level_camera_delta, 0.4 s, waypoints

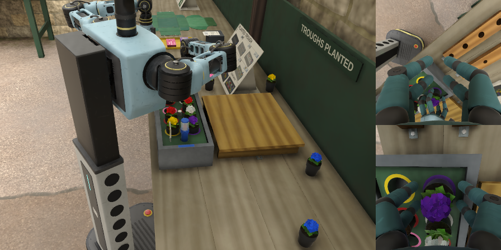R 0 740 1321, -10 99 9, 99 9 14, 62, tips 18 -39 131, 19 39 131, -19 39 131, -19 -39 131. L -181 612 1451, 0 100 0, 53 0 85, 16, tips 18 16 131, 19 -16 131, -19 -16 131, -19 16 131. Base. Camera 862, 1 59 81, 100 -2 0

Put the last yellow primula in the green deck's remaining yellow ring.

R501451497t500500500i500501499m500500500r500500500 L500500500500500500501t500500500i500500500m500500500r500501500 B500500500
